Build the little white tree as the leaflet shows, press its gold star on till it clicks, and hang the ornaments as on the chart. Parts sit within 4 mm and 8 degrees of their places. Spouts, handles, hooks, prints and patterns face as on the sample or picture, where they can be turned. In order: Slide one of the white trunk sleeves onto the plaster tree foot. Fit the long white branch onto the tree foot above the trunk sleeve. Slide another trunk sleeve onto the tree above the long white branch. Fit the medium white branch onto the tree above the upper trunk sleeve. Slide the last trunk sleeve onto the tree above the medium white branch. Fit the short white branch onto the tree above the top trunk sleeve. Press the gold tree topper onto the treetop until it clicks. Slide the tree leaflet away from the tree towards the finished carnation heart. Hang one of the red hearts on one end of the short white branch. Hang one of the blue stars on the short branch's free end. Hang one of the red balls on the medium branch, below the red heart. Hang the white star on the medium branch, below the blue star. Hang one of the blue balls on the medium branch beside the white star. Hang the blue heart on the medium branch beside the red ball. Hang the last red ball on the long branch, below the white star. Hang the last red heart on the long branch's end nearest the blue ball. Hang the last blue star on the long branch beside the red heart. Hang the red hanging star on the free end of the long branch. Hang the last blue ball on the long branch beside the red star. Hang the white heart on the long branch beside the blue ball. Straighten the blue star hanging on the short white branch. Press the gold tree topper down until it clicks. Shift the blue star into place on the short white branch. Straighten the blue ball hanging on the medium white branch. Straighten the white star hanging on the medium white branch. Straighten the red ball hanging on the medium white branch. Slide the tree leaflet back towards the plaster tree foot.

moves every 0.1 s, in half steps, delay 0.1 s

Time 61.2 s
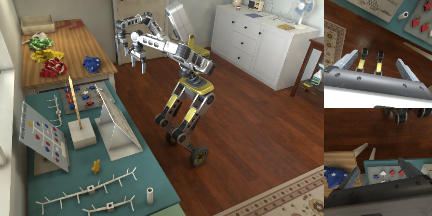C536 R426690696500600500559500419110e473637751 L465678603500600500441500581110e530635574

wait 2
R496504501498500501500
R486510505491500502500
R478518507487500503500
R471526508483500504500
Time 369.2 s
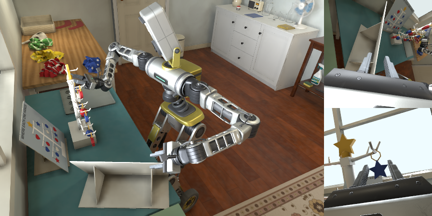C536 R372667553421453460455500589054e424660638 L491686414429561536500449586036e588656437

R510498503500500500500
R513500506
R514500508
R516500509
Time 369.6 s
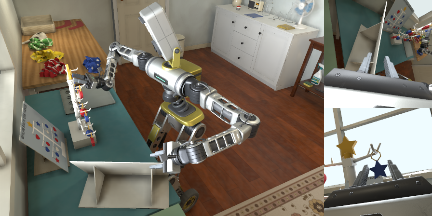C536 R375667554421453460454500589054e425660639 L491686414429561536500449586036e588656437

R515500506
R509502505
R503502503
R502504501
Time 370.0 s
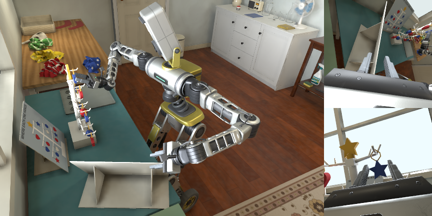C536 R377667555421453460454500589054e427659641 L491686414429561536500449586036e588656437

R500504500
R500504500
R500504500
hold
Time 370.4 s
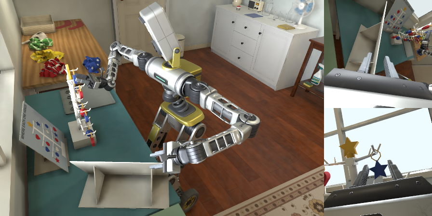C536 R377668555421453460454500589054e427660641 L491686414429561536500449586036e588656437

hold
hold
hold
hold
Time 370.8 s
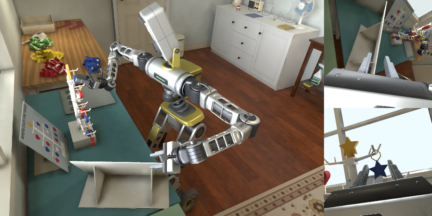C536 R377668555421453460454500589054e427660641 L491686414429561536500449586036e588656437

hold
hold
hold
R500500500500500500511
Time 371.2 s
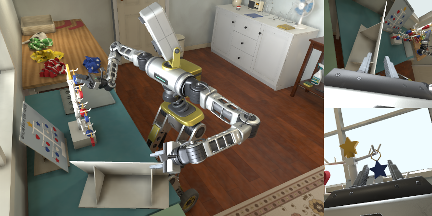C536 R377668555421453460454500589054e427660641 L491686414429561536500449586036e588656437

hold
hold
hold
hold
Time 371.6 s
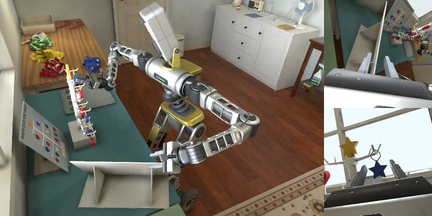C536 R377668555421453460454500589065e427660641 L491686414429561536500449586036e588656437

hold
R502502501
R509506505
R518510509
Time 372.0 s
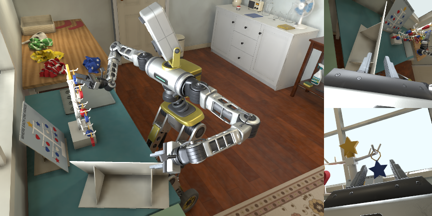C536 R378668555421453460454500589065e427660641 L491686414429561536500449586036e588656437

R532518517
R545528525502496499500
R544534535511490497500
R538536544519482493494
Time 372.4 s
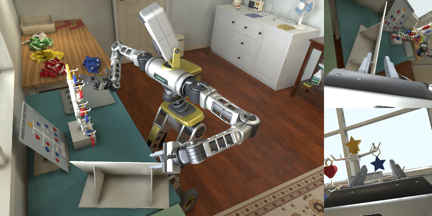C536 R385673559422455457453499588065e429659643 L491686414429561536500449586036e588656437

R521534550524474488500
R506532554532470484497
R491530556535470479500
R478528554537470473500
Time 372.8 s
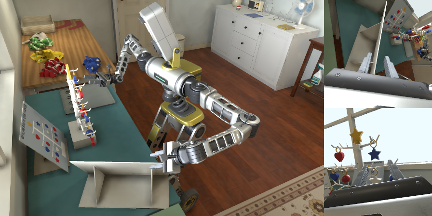C536 R389680570428473436436488576056e449651655 L491686414429561536500449586036e588656437

R468526547538472469500
R462526539536476467500
R459526526535478464500
R460526516531478463500
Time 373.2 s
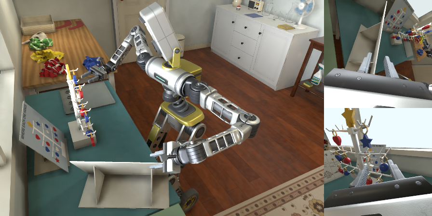C536 R382686580441508420420486558056e460637656 L491686414429561536500449586036e588656437

R463524504526480466500
R470524496524482467500
R479518492518488474500
R488512492511492482500
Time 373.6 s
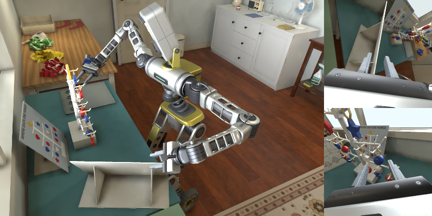C536 R374691581458537417410496544056e450624647 L491686414429561536500449586036e588656437

R495506496
hold
R500500500500500500500
hold
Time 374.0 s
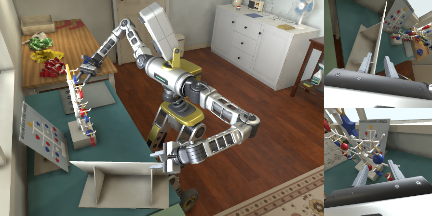C536 R373692580462542417409499542056e445622644 L491686414429561536500449586036e588656437

hold
R497502495
R495506488
R490512476
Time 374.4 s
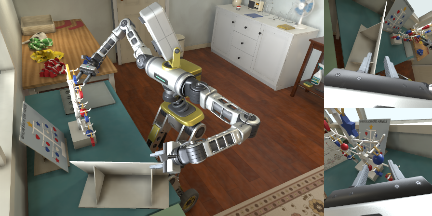C536 R373692579462542417409499541056e445622644 L491686414429561536500449586036e588656437

R486516469
R483518466
R483520464
R486518467
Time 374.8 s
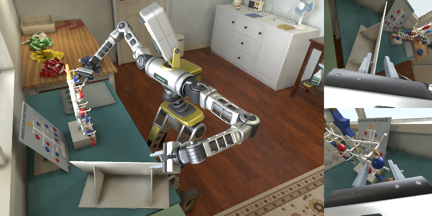C536 R370696573462542417409499541056e441626644 L491686414429561536500449586036e588656437

R489514474
R492508483
R494504490
hold
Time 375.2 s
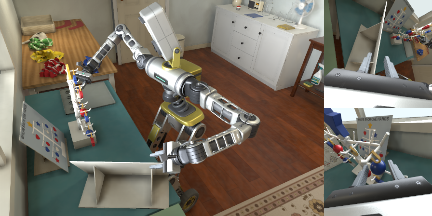C536 R367698568462542417409500541056e437631643 L491686414429561536500449586036e588656437

hold
R500500500500500500496
hold
R500500500501500498496
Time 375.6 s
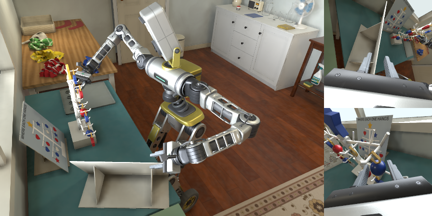C536 R367698567462542417409500541052e436631643 L491686414429561536500449586036e588656437

hold
R500500500500500500496
hold
R500500500500500500496
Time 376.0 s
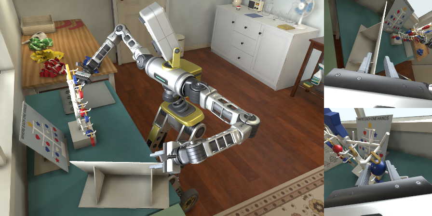C536 R367698567462542417409500541044e436631643 L491686414429561536500449586036e588656437

hold
R500500500500500500496
hold
R500500500500500500496
hold
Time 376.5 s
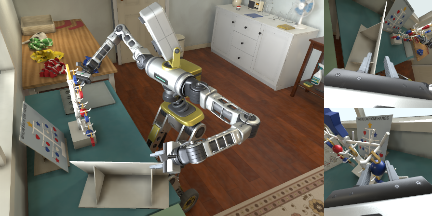C536 R367698567462542417409500541040e436631643 L491686414429561536500449586036e588656437

hold
R500498500
R500496500
R500494500
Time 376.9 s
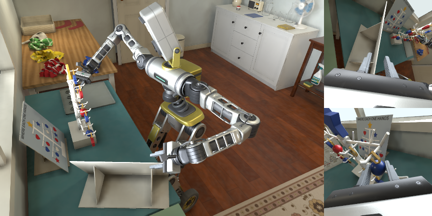C536 R367698567462542417409500541040e436631643 L491686414429561536500449586036e588656437

R502496501
R503498503
R505498504
R506500502
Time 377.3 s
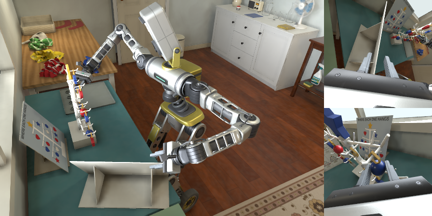C536 R368697568462542417409500541040e437630643 L491686414429561536500449586036e588656437

R504502501
hold
R500504500
R500506500
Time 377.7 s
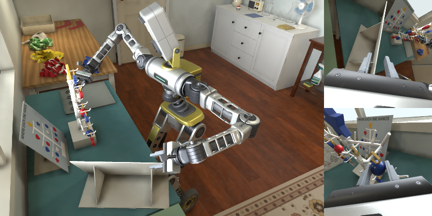C536 R368698568462542417409500541040e437630643 L491686414429561536500449586036e588656437

hold
hold
hold
hold
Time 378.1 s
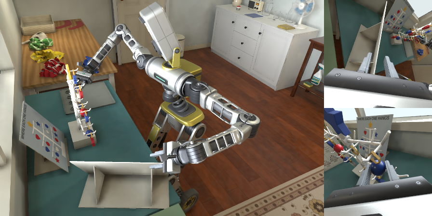C536 R368698568462542417409500541040e437630643 L491686414429561536500449586036e588656437

R500500500500500500512
hold
hold
hold
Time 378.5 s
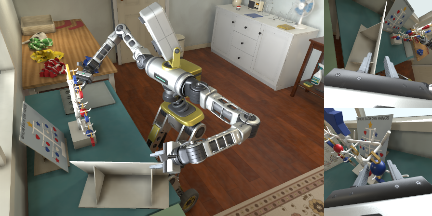C536 R368698568462542417409500541052e437630643 L491686414429561536500449586036e588656437

hold
hold
R502498507
R508492517
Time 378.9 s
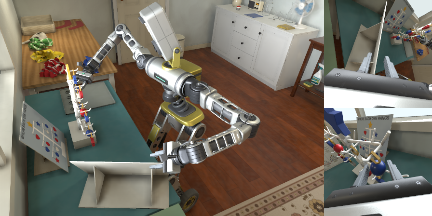C536 R368698568462542417409500541052e437630643 L491686414429561536500449586036e588656437

R515484529
R522476541498502501500
R525476544495506505500
R526480534488514507500
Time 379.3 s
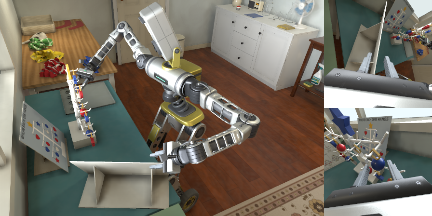C536 R371695574462542417409500542052e441626644 L491686414429561536500449586036e588656437

R529490516480520511513
R531500500478524512500
R530508488477526514500
R531512480479526515500
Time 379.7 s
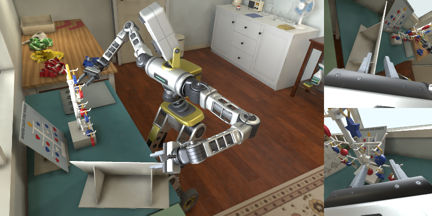C536 R377693578448528419416499554064e452629651 L491686414429561536500449586036e588656437

R533516472481524515500
R533520466482524518500
R529522463482526518500
R525522461482526518500
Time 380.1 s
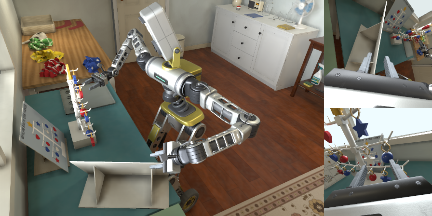C536 R385696572432509427427500569065e455644656 L491686414429561536500449586036e588656437

R523520463484526518500
R519518464486526521500
R510514465488526521500
R503508468488524521500
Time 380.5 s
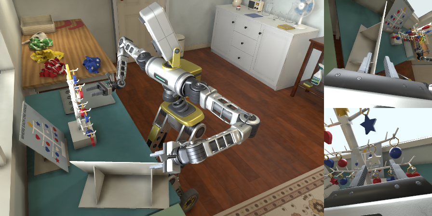C536 R390700564419490442442500581065e437656648 L491686414429561536500449586036e588656437

R501504473488522520500
R499502481492518514500e456544448
R498500491495510509500
hold
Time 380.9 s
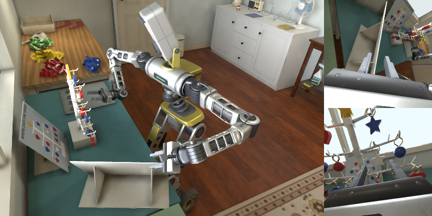C536 R390702558413475457455500589065e421667634 L491686414429561536500449586036e588656437

hold
hold
R495498496
R488496492
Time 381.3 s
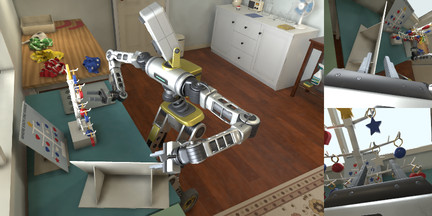C536 R390702558413473458456500590065e421669633 L491686414429561536500449586036e588656437

R477492487
R467490484
R461488483500502500500
R461488483
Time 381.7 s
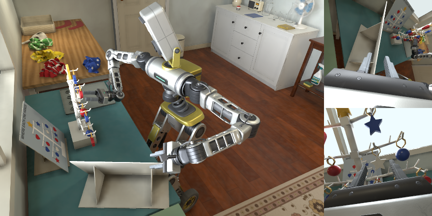C536 R384700555413473458457500590065e420668632 L491686414429561536500449586036e588656437

R466490482
R473492486
R482494491
R491496495
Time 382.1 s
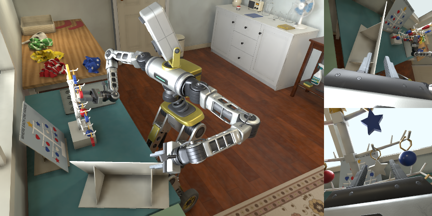C536 R377698552413473459457500590065e419668631 L491686414429561536500449586036e588656437

hold
R498500499
R500500500500500500494
R500500500
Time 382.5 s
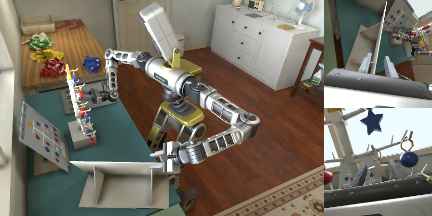C536 R377697552413473459457500590062e419667631 L491686414429561536500449586036e588656437

R500500500500500500494
hold
R500500500500500500494
hold
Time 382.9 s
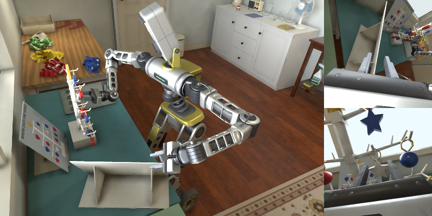C536 R377697552413473459457500590054e419668631 L491686414429561536500449586036e588656437

R500500500500500500494
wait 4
R500498500
R500496500
R502494501
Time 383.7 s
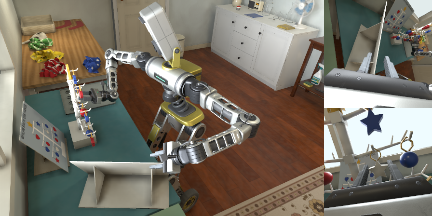C536 R376697552413473459457500590054e419667631 L491686414429561536500449586036e588656437

R504496501
R506498502
hold
R501504502
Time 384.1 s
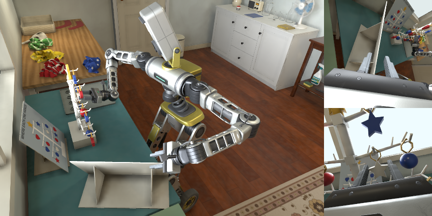C536 R377696552413473459457500590054e419667631 L491686414429561536500449586036e588656437

hold
R500504500
R501504498
R500504500
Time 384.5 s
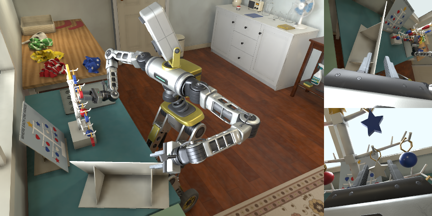C536 R377697552413473459457500590054e419667631 L491686414429561536500449586036e588656437

hold
hold
hold
hold
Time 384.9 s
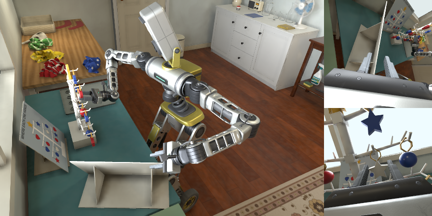C536 R377698552413473459457500590054e419668631 L491686414429561536500449586036e588656437

hold
hold
hold
hold
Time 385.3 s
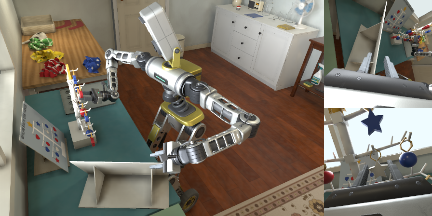C536 R377698552413473459457500590054e419668631 L491686414429561536500449586036e588656437

R500500500500500500511
hold
hold
R502500501
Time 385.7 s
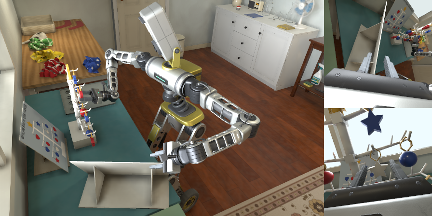C536 R377698552413473459457500590065e419668631 L491686414429561536500449586036e588656437

hold
R511504505
R524508511
R543512516500498500500
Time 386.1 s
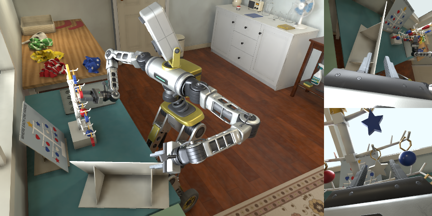C536 R379698553413473459457500590065e419668631 L491686414429561536500449586036e588656437

R558518516500494500494
R572520495500488500500
R580518466499480502497
R574514429499474502500
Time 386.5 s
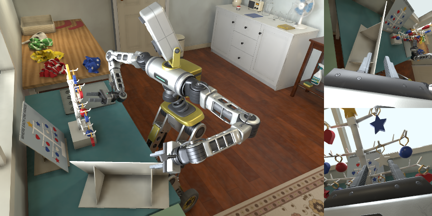C536 R392702553416473453452500588056e420670632 L491686414429561536500449586036e588656437

R559508402498472499500
R538502388500472500500
R521498389500474500500
R508494413500480500500
